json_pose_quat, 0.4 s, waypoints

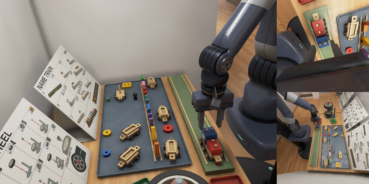R 300 112 112, 1 -1 -100, 100 3 1, 47. Base. Camera 518 661 601, -1 -85 -52, -99 7 -10
{"arm": {"position": [0.300, 0.112, 0.112], "rotation": [0.005, 0.697, 0.717, 0.001], "gripper": 0.047}, "base": [0.000, 0.000, 0.000]}

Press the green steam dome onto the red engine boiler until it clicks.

{"arm": {"position": [0.348, 0.060, 0.142], "rotation": [0.005, 0.642, 0.767, 0.003], "gripper": 0.030}}
